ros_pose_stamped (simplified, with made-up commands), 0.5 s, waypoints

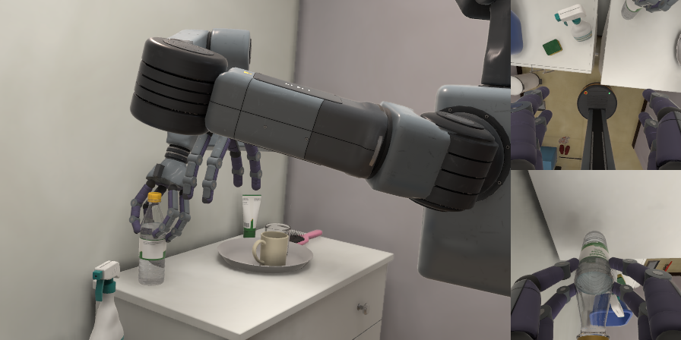R 811 -98 135, 3 38 -93, -100 7 0, 45, tips 23 -35 175, 22 30 175, -22 28 175, -22 -33 175. L 535 33 305, 0 0 -100, 0 -100 0, 151, tips 22 88 176, 22 -88 176, -22 -88 176, -22 88 176. Camera -120 1051 544, 49 -85 -16, -86 -51 6
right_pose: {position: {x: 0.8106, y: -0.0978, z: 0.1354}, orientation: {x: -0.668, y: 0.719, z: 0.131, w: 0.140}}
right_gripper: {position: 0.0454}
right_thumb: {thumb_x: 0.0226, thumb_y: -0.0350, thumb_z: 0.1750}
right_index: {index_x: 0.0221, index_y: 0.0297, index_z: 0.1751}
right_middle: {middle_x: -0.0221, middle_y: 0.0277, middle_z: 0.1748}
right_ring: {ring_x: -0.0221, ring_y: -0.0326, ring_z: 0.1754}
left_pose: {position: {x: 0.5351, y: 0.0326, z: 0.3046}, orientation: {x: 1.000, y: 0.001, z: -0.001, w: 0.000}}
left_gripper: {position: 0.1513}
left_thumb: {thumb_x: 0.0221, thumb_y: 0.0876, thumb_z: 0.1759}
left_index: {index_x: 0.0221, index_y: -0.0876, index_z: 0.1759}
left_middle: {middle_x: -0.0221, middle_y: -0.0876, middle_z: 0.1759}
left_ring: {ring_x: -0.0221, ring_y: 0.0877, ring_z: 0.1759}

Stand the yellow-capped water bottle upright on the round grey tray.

right_pose: {position: {x: 0.7998, y: -0.1592, z: 0.1953}, orientation: {x: -0.667, y: 0.720, z: 0.131, w: 0.139}}
right_gripper: {position: 0.0298}
right_thumb: {thumb_x: 0.0225, thumb_y: -0.0217, thumb_z: 0.1714}
right_index: {index_x: 0.0221, index_y: 0.0093, index_z: 0.1691}
right_middle: {middle_x: -0.0221, middle_y: 0.0081, middle_z: 0.1681}
right_ring: {ring_x: -0.0221, ring_y: -0.0105, ring_z: 0.1688}
left_pose: {position: {x: 0.5340, y: 0.0327, z: 0.3052}, orientation: {x: 1.000, y: 0.001, z: 0.000, w: 0.000}}
